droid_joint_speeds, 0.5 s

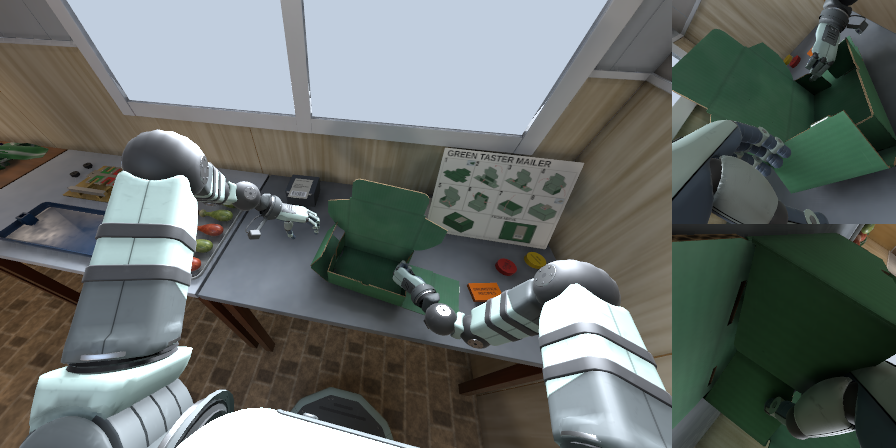R joints 89 18 11 101 -69 47 -169, 545 -121 62, 93 -17 -33, 18 98 -1, 0, tips 14 39 102, 14 47 105, 6 38 52, -8 36 47. L joints 119 12 -20 85 -63 -16 -59, 536 198 153, 6 -17 -98, -37 91 -18, 56, tips 13 -5 105, 18 -74 105, 4 -74 106, -10 -75 102. Torso joints 766. Base. Camera 131 16 696, 64 14 -76, 21 -98 0

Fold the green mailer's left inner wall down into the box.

[0.00, 0.00, 0.00, 0.00, 0.00, 0.00, 0.00, 1.00, 0.000, 0.000, 0.000, 0.000, 0.000, 0.000, 0.000, 0.000, 0.000, 0.000, 0.000, 0.000, -0.49, 0.12, 0.20, -0.42, -0.10, -0.03, -0.14, 0.30, 0.000, 0.000, 0.000, 0.000, 0.000, 0.000, 0.000, 0.000, 0.000, 0.000, 0.000, 0.000, 0.000, 0.000, 0.000, 0.000]
